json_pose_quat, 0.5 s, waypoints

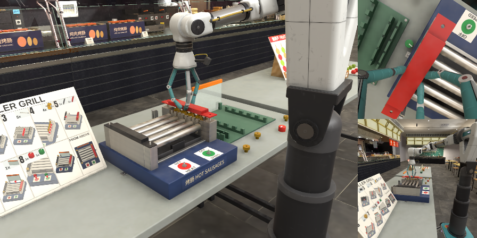R 508 -240 942, -1 -2 -100, 15 99 -2, 34, tips 0 -32 199, 12 15 197, -12 15 197. Base. Camera -140 641 1326, 57 -73 -37, -80 -61 -2
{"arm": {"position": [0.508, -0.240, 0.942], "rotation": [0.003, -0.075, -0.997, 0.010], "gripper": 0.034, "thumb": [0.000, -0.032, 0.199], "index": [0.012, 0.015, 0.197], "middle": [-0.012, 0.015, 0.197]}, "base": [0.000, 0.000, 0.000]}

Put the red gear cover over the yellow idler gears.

{"arm": {"position": [0.508, -0.240, 0.924], "rotation": [0.004, -0.077, -0.997, 0.016], "gripper": 0.019, "thumb": [0.000, -0.007, 0.192], "index": [-0.002, 0.000, 0.190], "middle": [0.002, -0.001, 0.190]}}
